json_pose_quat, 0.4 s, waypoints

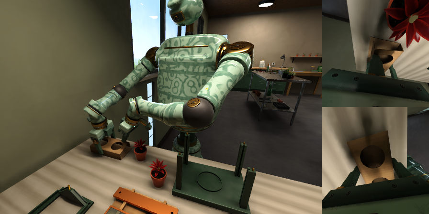R 436 -181 36, -17 -7 -98, -90 -39 19, 87. L 372 -121 67, 17 -39 -91, 91 40 0, 0. Base. Camera 682 460 461, -66 -68 -33, -71 70 0
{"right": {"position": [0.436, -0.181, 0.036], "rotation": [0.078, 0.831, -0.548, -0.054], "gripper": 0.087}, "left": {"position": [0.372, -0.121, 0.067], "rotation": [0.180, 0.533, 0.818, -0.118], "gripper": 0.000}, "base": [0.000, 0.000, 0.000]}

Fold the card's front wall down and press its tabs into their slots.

{"right": {"position": [0.437, -0.180, 0.035], "rotation": [0.081, 0.831, -0.548, -0.054], "gripper": 0.075}, "left": {"position": [0.374, -0.120, 0.067], "rotation": [0.181, 0.533, 0.818, -0.118], "gripper": 0.001}}
